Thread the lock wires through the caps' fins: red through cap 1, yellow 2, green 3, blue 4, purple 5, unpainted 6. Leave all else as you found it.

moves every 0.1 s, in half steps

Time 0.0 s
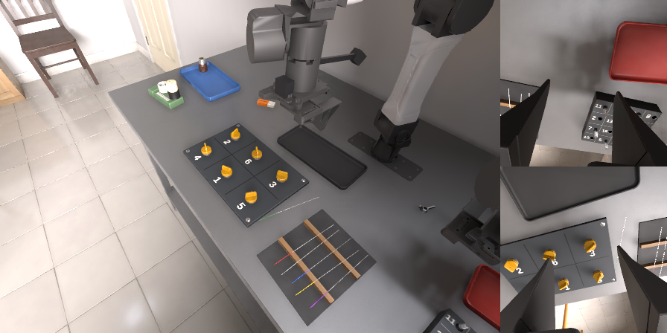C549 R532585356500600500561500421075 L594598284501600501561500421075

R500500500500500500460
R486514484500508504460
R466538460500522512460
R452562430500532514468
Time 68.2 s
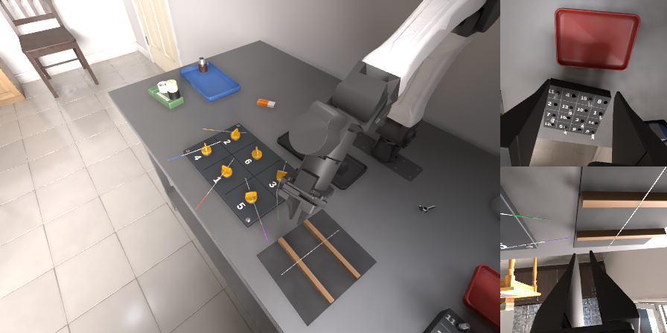C549 R522611307460580456579505439015 L609592265502600501561499421075

R551518471492562502500
R554532470496552500500
R555538473499536497500
R551538475502524497500
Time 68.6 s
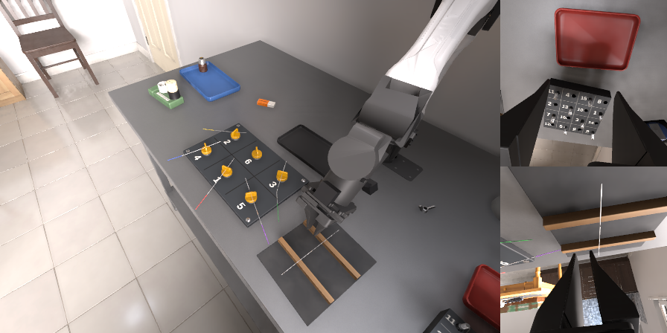C549 R531613302452580464563503422015 L609592265502600501561499421075

R537532483
R521528492504510498500
hold
hold
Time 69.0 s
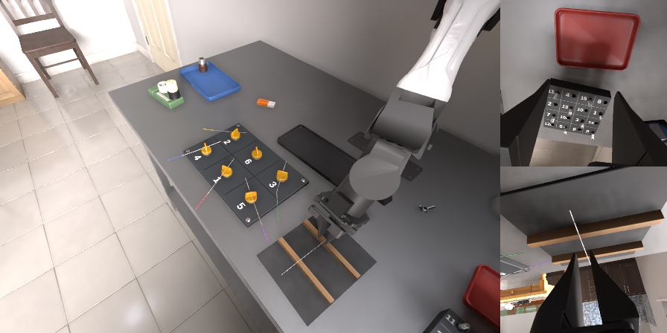C549 R536616299451581467559503419015 L609592265502600501561499421075

R487522499498508503500
R475530491497508505500
R474540493498508503500
R479546499502506501500
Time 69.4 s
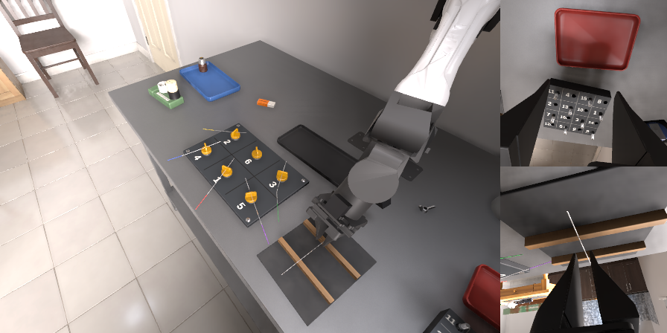C549 R534617299450580467558503418015 L609592265502600501561499421075

R488542504503506499500
R492534509
R496526510
hold
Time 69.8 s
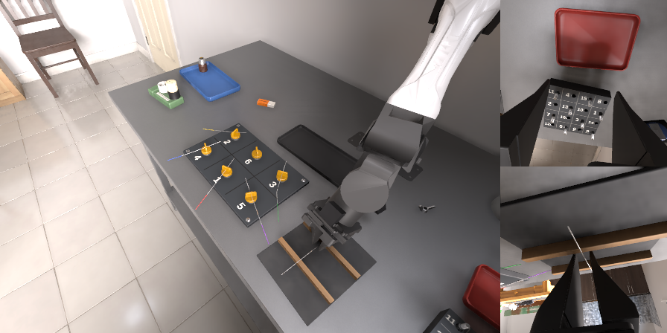C549 R533621299450580468557503418015 L609592265502600501561499421075

hold
hold
R496514507503504499485
hold
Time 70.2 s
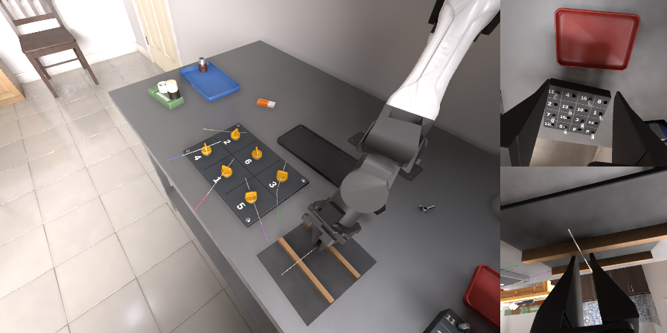C549 R533621299449580468557503418013 L609592265502600501561499421075

hold
hold
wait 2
R495472509504498500500
R485434512504494500500
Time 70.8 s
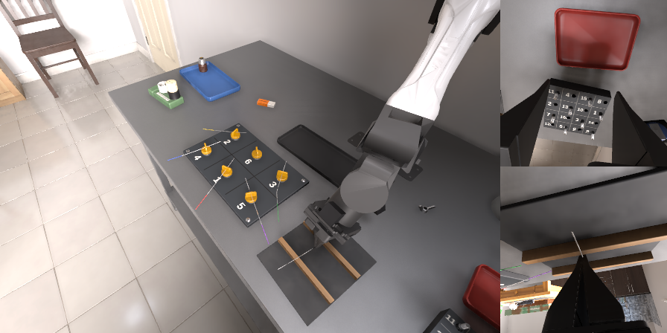C549 R533621299449580468557503418000 L609592265502600501561499421075

R460412527502496504500
R427402542496500507500
R398418562494506510500
R385454587496514507500
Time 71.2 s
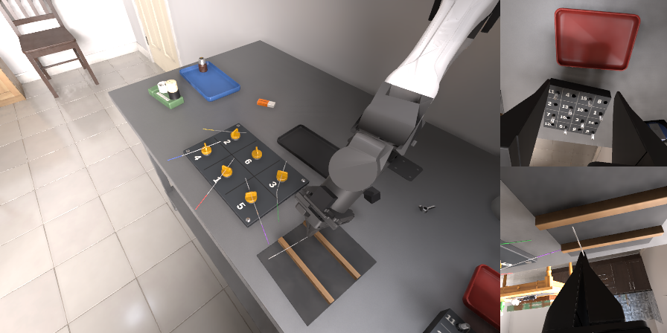C549 R528614301448579469556504417000 L609592265502600501561499421075

R384484607502518504500
R388498616503520502500
R386498615503522502500
R385496614503522502500
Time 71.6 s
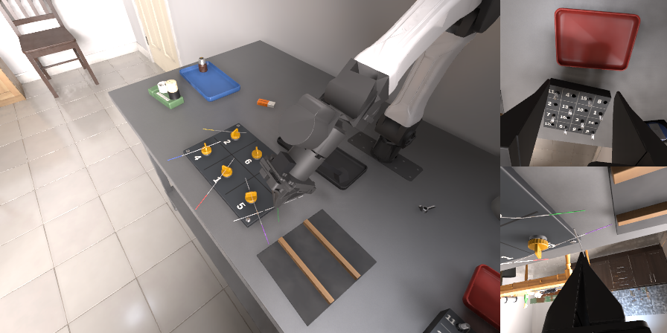C549 R511610318442578476544506411000 L609592265502600501561499421075

R386494613502522504500
R386494613501522503500
R392496614502522501500
R393500615503520499500
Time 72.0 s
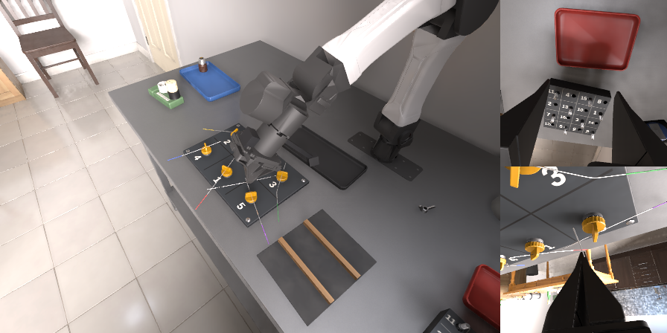C549 R496610335439578485532507406000 L609592265502600501561499421075

R385494610501520506500
R380488602501518510500
R390500590499514513500
R408516577499512513500
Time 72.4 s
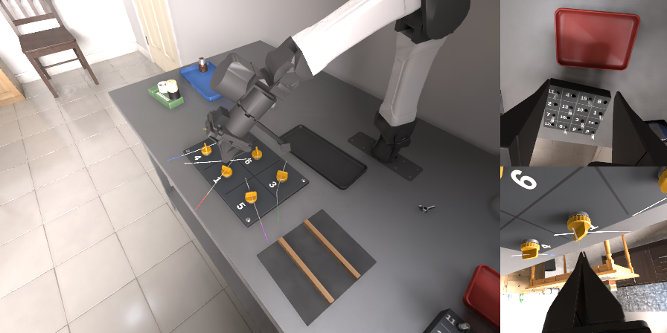C549 R482609350436576493521508403000 L609592265502600501561499421075

R453532560499508506500
R500542545498504499500
R526534530
R537526520
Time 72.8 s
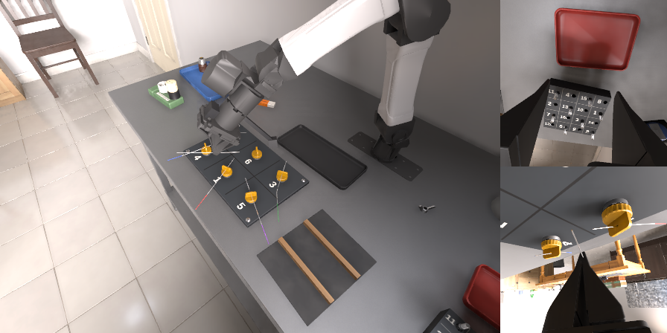C549 R476612357434575496516509402000 L609592265502600501561499421075

R540518515499498497500
R526496511
R509478508
R500474507
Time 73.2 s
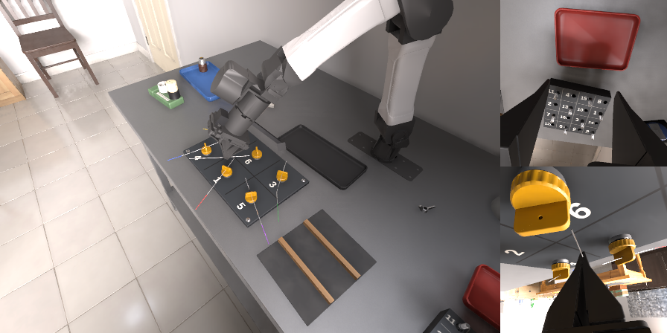C549 R483618359438578496516508402000 L609592265502600501561499421075

R499480506
hold
hold
hold
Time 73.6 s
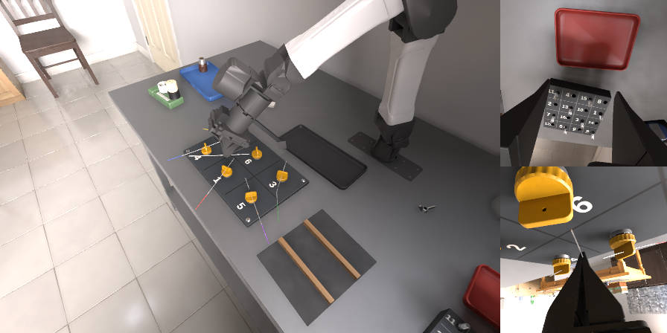C549 R483616360436577496516508402000 L609592265502600501561499421075

hold
R506486506
R511486509
R514486511
R514486511
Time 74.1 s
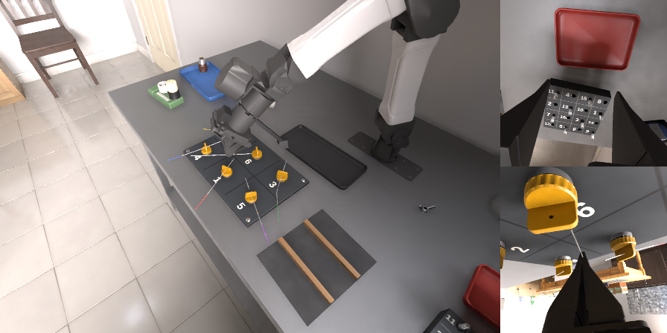C549 R484616360437577496516508402000 L609592265502600501561499421075

R511484509
hold
R502486504
hold
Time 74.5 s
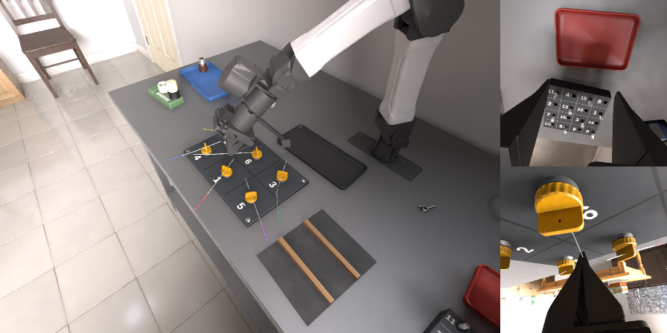C549 R485616361437577496516508402000 L609592265502600501561499421075

hold
R501488506
R505488508
R506486509
R506486509
hold
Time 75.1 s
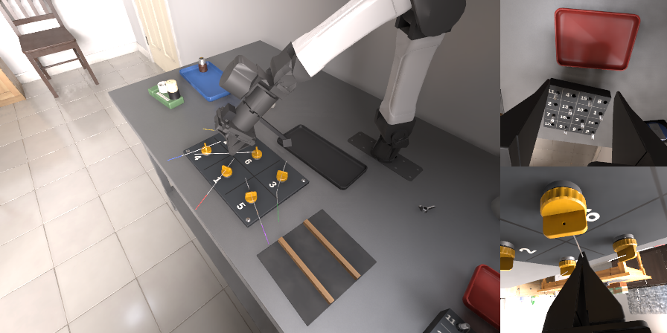C549 R486616362437577496516508402000 L609592265502600501561499421075

hold
R500488504500498504500
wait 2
R505490508
R511492509
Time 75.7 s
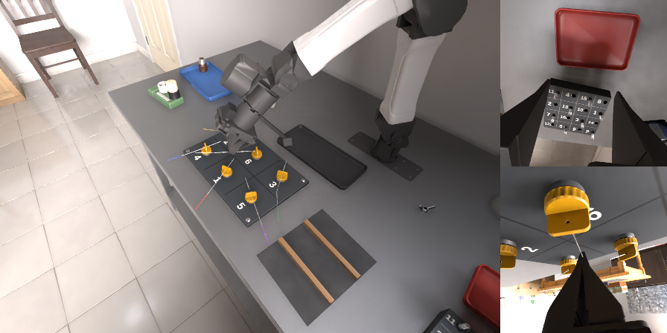C549 R486616362436577496516508402000 L609592265502600501561499421075

R515492509
R520492510
hold
R517496506
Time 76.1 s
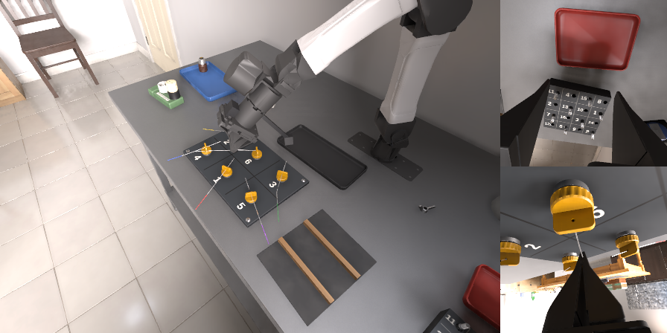C549 R487614363434575496516508402000 L609592265502600501561499421075

hold
hold
R497512493502504489500
R479520485501510484500
R462520474
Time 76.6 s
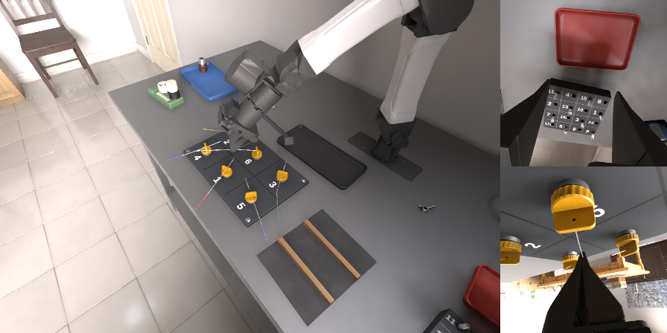C549 R487615363434575496516508402000 L609592265502600501561499421075

R451520469501508487500
R460516470
R481510481
R499500497499500497500
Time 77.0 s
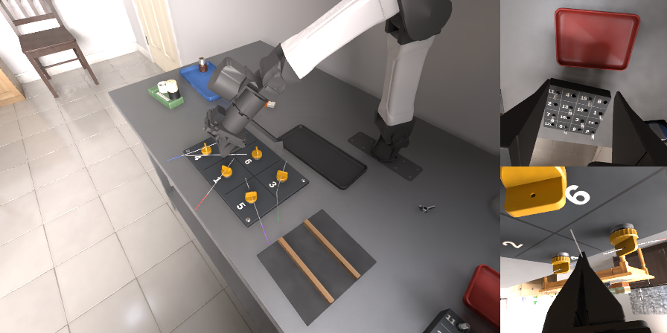C549 R480616359437578497515508401000 L609592265502600501561499421075

R509490508499500502500
R514488511499498502500
R517488511
hold
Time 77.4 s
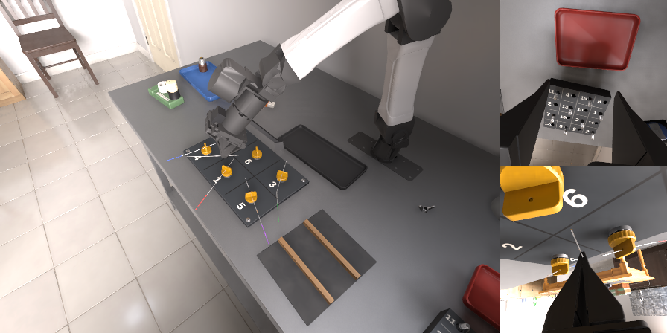C549 R481616359437578497514508401000 L609592265502600501561499421075

R514488508
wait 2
R507492504
hold
R507490504
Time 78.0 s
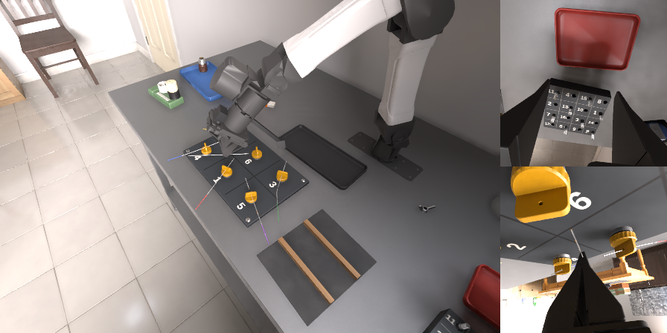C549 R482616360437578497515507401000 L609592265502600501561499421075

R514490508
R519492512
R522492514
R522492514
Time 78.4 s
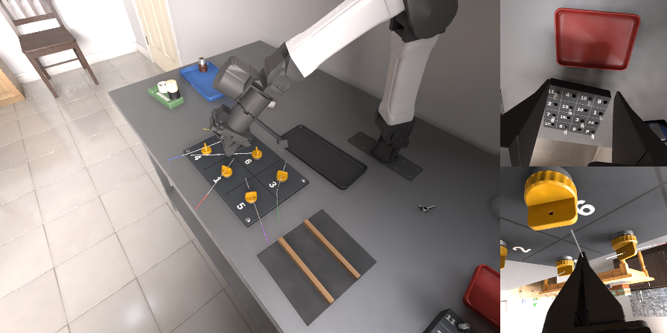C549 R484616361438578497515507401000 L609592265502600501561499421075

R516490512
hold
R504488505
hold
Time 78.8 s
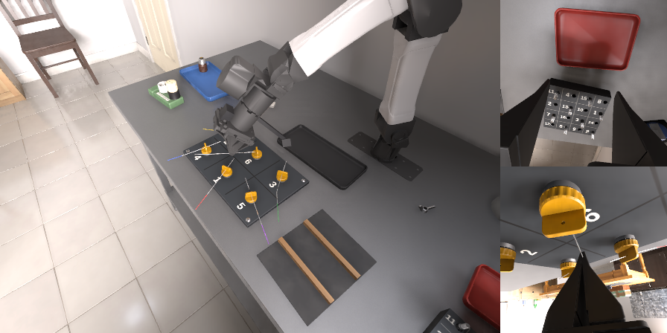C549 R486616362439579497515507401000 L609592265502600501561499421075

hold
R502488504
R501486506
R501486506
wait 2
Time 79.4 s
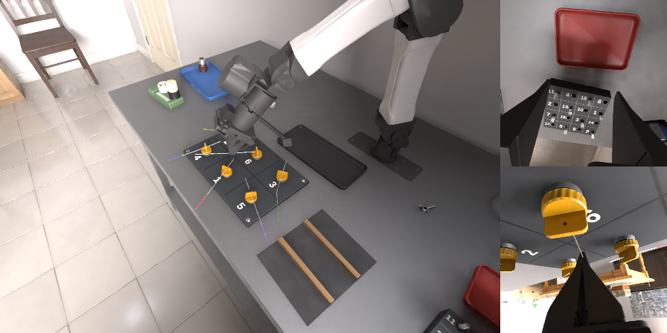C549 R486616362438579497515507401000 L609592265502600501561499421075

hold
R501488506
R503488507
hold
R503488507
hold
